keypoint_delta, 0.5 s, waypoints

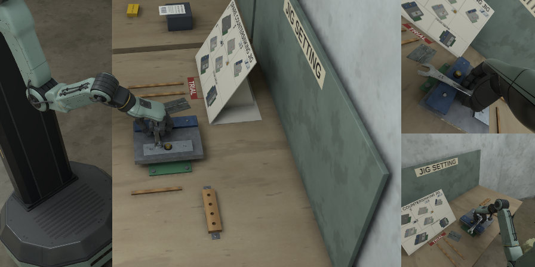R -154 1152 1190, 6 100 1, 99 -6 14, 26, tips 19 35 148, 31 80 151, 9 81 150, -14 51 72. Base. Camera 1223, 0 70 72, 100 0 0

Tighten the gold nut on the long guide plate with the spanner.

R500501497505500499495500505t500500501i500498500m500498500r500498507
